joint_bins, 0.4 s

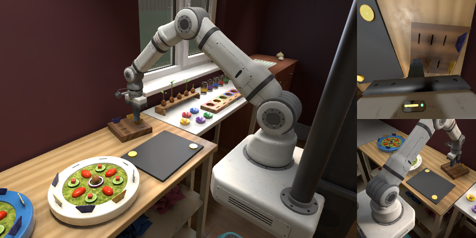R joints -4 50 84 0 47 -83, 680 44 894, -1 0 -100, 100 -5 -1, 0. Torso joints 545. Base. Camera -101 689 1406, 56 -69 -45, -77 -64 3

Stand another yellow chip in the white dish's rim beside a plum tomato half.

138 145 99 130 140 137 1 128 128 128 128
